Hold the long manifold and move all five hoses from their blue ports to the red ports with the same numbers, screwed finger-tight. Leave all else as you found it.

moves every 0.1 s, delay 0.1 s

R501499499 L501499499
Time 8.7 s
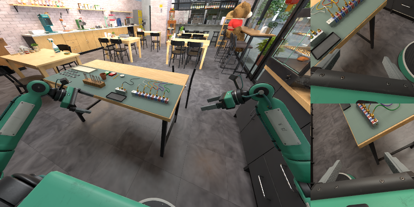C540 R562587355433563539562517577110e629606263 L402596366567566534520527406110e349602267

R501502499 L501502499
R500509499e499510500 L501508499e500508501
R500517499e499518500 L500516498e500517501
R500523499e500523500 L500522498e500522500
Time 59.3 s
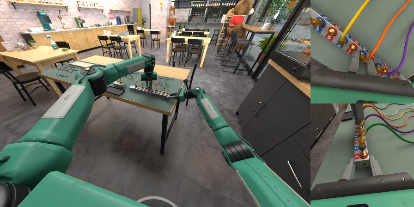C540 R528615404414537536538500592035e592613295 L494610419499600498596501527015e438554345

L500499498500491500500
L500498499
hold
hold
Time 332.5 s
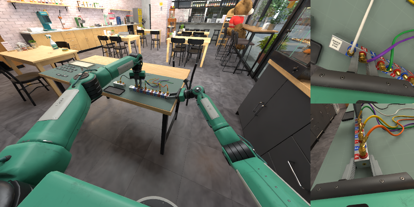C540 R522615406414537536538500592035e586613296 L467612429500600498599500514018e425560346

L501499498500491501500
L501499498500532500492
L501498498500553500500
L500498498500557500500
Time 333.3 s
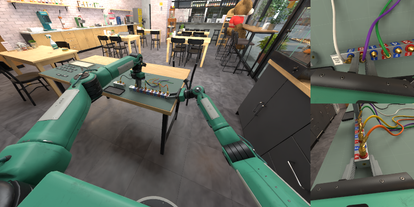C540 R522615406414537536538500592035e587613296 L467612429500600499558499419015e425559346

L501498498500533500503
L501498498500508499500
L500499498500479499500
L499500498500456500500
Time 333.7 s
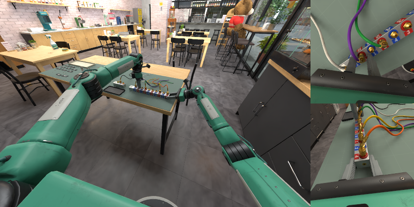C540 R522615406414537536538500592035e586613296 L467611429500600499545499411025e425560346

L500499498500446501500
L500499498500445501500
L500499500501438499500
L501499499500441499500
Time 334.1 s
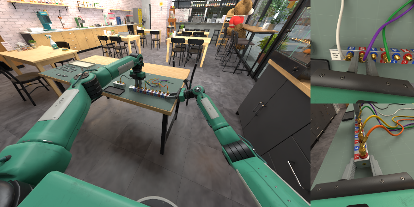C540 R522615406414537535538500592035e586613296 L467612429500600499595500470018e425560346

L500498499500442500500e507498500
L501499498500451500492
L500498498500491500500
L501498498500533500493
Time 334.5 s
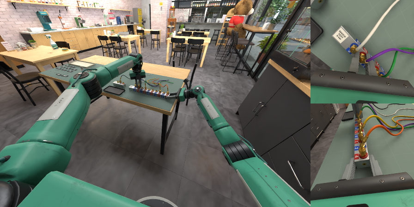C540 R522615406414537536538500592035e587613296 L467611429500600498597500526015e425559346

L501498498500552500500
L501498498500555500500
L500498498500555500500
L500498498500556499500
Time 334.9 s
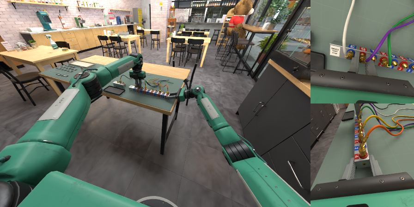C540 R522615406414537536538500592035e587613296 L467611429499600498586500448015e425559346

L500498498500556499500
L500498498500551500510
L500498498500533500503
L500498498500508499500
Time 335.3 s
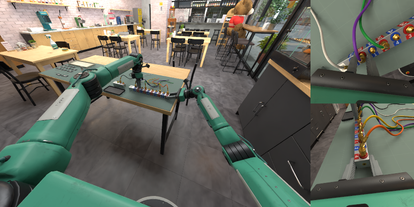C540 R522615406414537536538500592035e586613296 L467611429499600498533499406018e425559346

L500499498500479500500
L500500499500456500500
L501499499500446500500
L500499498500444500500
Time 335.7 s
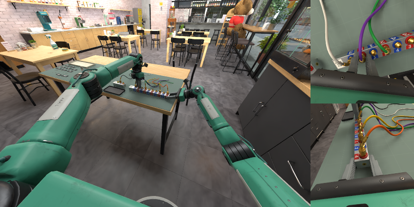C540 R522615406414537536538500592035e586613296 L467611429500600498576499436018e425559346

L500499498500445501500
L500499498500445501500
L501498498501445500500
L500498498501452500492
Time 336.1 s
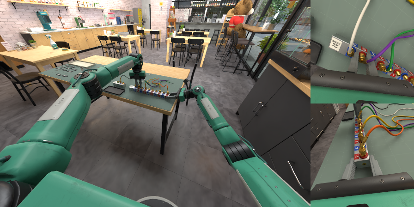C540 R522615406414537536538500592035e586613296 L467611429500600499599500513018e425559346

L500499499500491500500
L501499499500532500493
L501499499500552500500
L500499498500556500500
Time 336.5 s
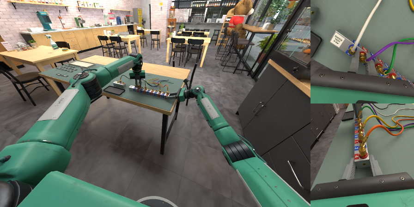C540 R522615406414537536538500592035e586613296 L467611429500600499599500488015e425559346

L500499498500556500500
L500499498500556500500
L501499498500556500500
L501499498500552500510
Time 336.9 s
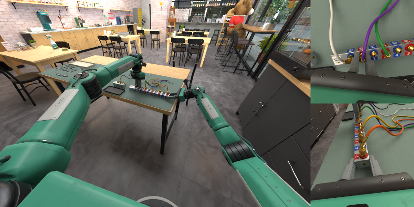C540 R522615406414537536538500592035e586613296 L467611429500600499557499418015e425559346

L501499498500532500503
L500499499500508500500
L500498499500478500500
L501498498500455500500
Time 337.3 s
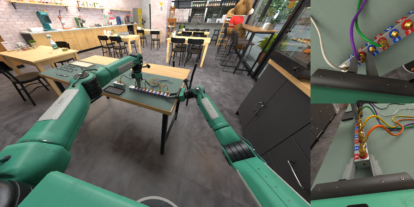C540 R522615406414537536538500592035e586613296 L467611429499600499545499411018e425559346

L500498498500447500500
L500499498500445500500
L500499498500445500500
L500499498500444500500
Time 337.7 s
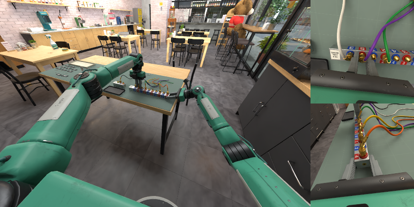C540 R522615406414537536538500592035e586613296 L467611429500600498596500471018e425559346

L500499499500444500500
L500499499500452500492
L500498498500491501500
L500498498501532500492
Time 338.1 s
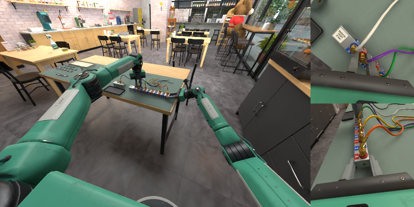C540 R522615406414537536538500592035e586613296 L467611429500600498597501526018e425559346

L501498498501552500500
L500499498500555500500
L501499499500556500500
L501499499500556500493
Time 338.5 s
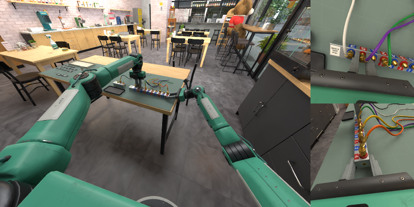C540 R522615406414537536538500592035e587613296 L467611429500600499586499448015e425559346

L501499498500556500500
L501499498500552500503
L501499498500533500500
L500499498500512500500
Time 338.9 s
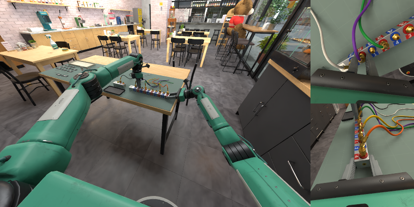C540 R522615406414537536538500592035e587613296 L467611429499600499532499405018e425559346

hold
L500498499
hold
hold
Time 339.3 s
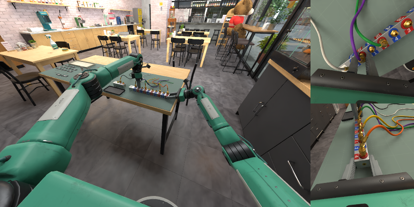C540 R522615406414537536538500592035e587613296 L467611429500600499531499405018e425559346

L500499498
hold
L500498498
L500497498500492500500
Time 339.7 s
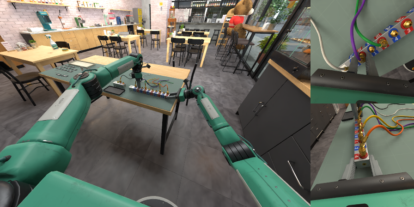C540 R522615406414537536538500592035e586613296 L467611429500600499531499405018e425559346

L500498498500474500500
L500499498500460500500
L500499499500456500500
L500498499500455500500
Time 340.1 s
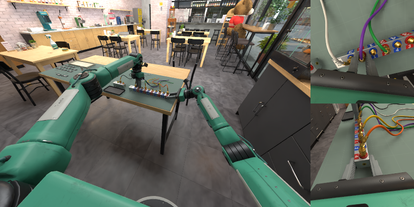C540 R522615406414537536538500592035e586613296 L467611429500600498573499432018e425559346

L500498498500455500500
L500499498500455500500
L500499498500455501500
L501499498500456501500e506498500
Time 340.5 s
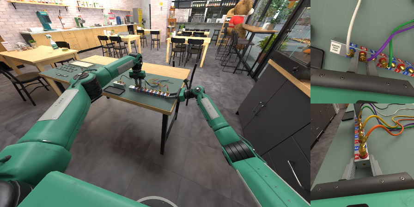C540 R522615406414537536538500592035e587613296 L467611429500600498600500493018e425560346

L501499498501455500500
L500498499501474500492
L499499499500513500500
L501499499500544500500
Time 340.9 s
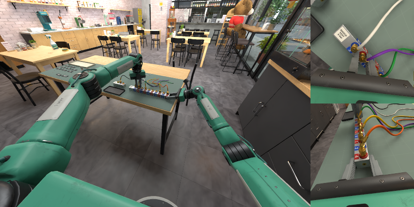C540 R522615406414537536538500592035e586613296 L467611429500600499598500522015e425559346

L500499498500555500493
L500499498500556500500
L500499498500555500500
L500499498500556500500
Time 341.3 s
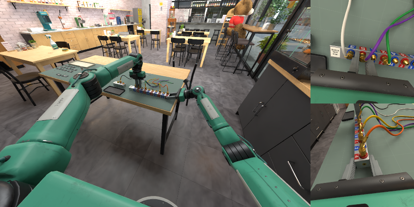C540 R522615406414537536538500592035e586613296 L467611429500600499582499442015e425559346

L500499498500556500500
L501499498500545500510
L501499498500523500503
L501498499500495500500
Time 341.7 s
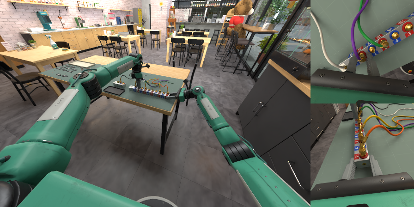C540 R522615406414537536538500592035e586613296 L467611429500600499533499406023e425559346

L500498499500468500500
L500498498500451500500
L500499498500445500500
L500499498500445500500
